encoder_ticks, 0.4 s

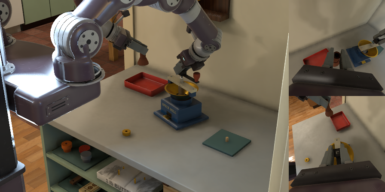R joints 12 52 40 47 -121 -54 -127, 585 -141 198, 21 67 -72, 96 -29 1, 24. L joints 1 52 33 70 118 42 26, 632 72 206, 61 -57 -54, -68 -73 0, 22. Torso joints 821. Base. Camera -704 -1054 896, 68 57 -46, 64 -77 -2
2184,2641,2502,2583,670,1430,599,24,2065,2644,2418,2846,3392,2525,2345,22,821,0,0,2048

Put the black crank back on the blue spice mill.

2185,2650,2505,2577,678,1434,586,0,2065,2643,2419,2847,3393,2525,2344,1,821,0,0,2048
